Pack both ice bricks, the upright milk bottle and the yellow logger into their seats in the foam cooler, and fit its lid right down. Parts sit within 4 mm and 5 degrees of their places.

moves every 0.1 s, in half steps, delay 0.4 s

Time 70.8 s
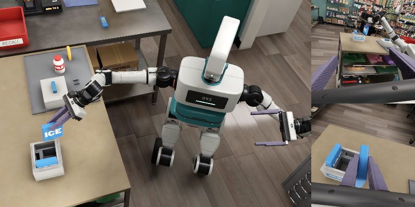C552 R410816452428560464455499589022e462823537 L637798455401513496492465593128e724851494

hold
hold
hold
R498506502
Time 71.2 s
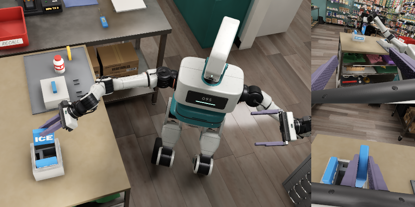C552 R404817446422557475469500595022e465823523 L637798455401513496492465593128e724851494

R498514502
R498518500
R498516500
R501514504
R504512510
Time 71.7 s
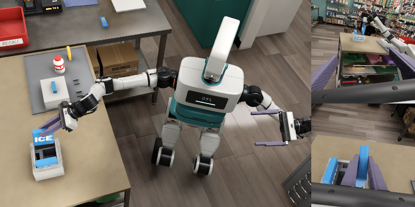C552 R403818446421557475469500595022e465823524 L637798455401513496492465593128e724851494

R501514506500500498500
R494520503501500494500
R490530498504500487500
R487538494508500485500
